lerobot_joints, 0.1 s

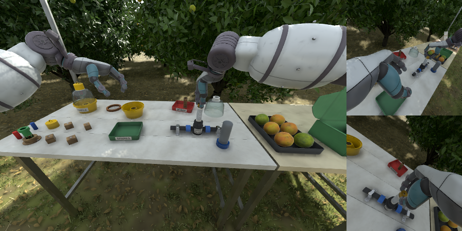R joints 145 47 -95 108 71 -78 67, 797 -151 181, 0 0 -100, 100 -5 0, 18, tips 22 39 153, 34 77 154, 9 78 154. L joints 113 54 -50 87 117 -78 16, 774 233 258, -37 -57 -74, -84 54 1, 60, tips 21 -18 153, 34 -98 154, 9 -98 154. Torso joints 267. Base. Head -1 30. Camera 272 -3 420, 86 -2 -51, -3 -100 0
{"right_j1.pos": 145.2, "right_j2.pos": 46.9, "right_j3.pos": -95.0, "right_j4.pos": 108.4, "right_j5.pos": 70.7, "right_j6.pos": -78.0, "right_j7.pos": 66.9, "right_grip.pos": 15, "right_thumb_x.pos": 21.8, "right_thumb_y.pos": 38.7, "right_thumb_z.pos": 152.7, "right_index_x.pos": 34.2, "right_index_y.pos": 77.3, "right_index_z.pos": 154.5, "right_middle_x.pos": 8.6, "right_middle_y.pos": 77.5, "right_middle_z.pos": 154.4, "left_j1.pos": 113.5, "left_j2.pos": 54.3, "left_j3.pos": -50.4, "left_j4.pos": 87.0, "left_j5.pos": 116.8, "left_j6.pos": -78.2, "left_j7.pos": 15.5, "left_grip.pos": 50, "left_thumb_x.pos": 21.4, "left_thumb_y.pos": -18.0, "left_thumb_z.pos": 153.0, "left_index_x.pos": 33.6, "left_index_y.pos": -98.0, "left_index_z.pos": 154.3, "left_middle_x.pos": 8.9, "left_middle_y.pos": -98.1, "left_middle_z.pos": 154.1, "t1.pos": 267.1, "forward.pos": 0.0, "left.pos": 0.0, "turn_left.pos": 0.0, "pan.pos": -1.4, "tilt.pos": 30.4}

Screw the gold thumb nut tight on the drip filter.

{"right_j1.pos": 146.6, "right_j2.pos": 40.6, "right_j3.pos": -97.0, "right_j4.pos": 106.2, "right_j5.pos": 68.8, "right_j6.pos": -94.0, "right_j7.pos": 92.6, "right_grip.pos": 3, "right_thumb_x.pos": 23.3, "right_thumb_y.pos": 54.0, "right_thumb_z.pos": 148.3, "right_index_x.pos": 31.8, "right_index_y.pos": 68.9, "right_index_z.pos": 151.9, "right_middle_x.pos": 8.3, "right_middle_y.pos": 72.4, "right_middle_z.pos": 152.2, "left_j1.pos": 113.3, "left_j2.pos": 54.4, "left_j3.pos": -50.4, "left_j4.pos": 87.1, "left_j5.pos": 116.8, "left_j6.pos": -78.0, "left_j7.pos": 15.5, "left_grip.pos": 50, "left_thumb_x.pos": 21.5, "left_thumb_y.pos": -17.3, "left_thumb_z.pos": 153.0, "left_index_x.pos": 33.5, "left_index_y.pos": -98.1, "left_index_z.pos": 154.3, "left_middle_x.pos": 8.9, "left_middle_y.pos": -98.1, "left_middle_z.pos": 154.1, "t1.pos": 268.5, "forward.pos": 0.1, "left.pos": 0.0, "turn_left.pos": 0.0, "pan.pos": -1.3, "tilt.pos": 30.3}
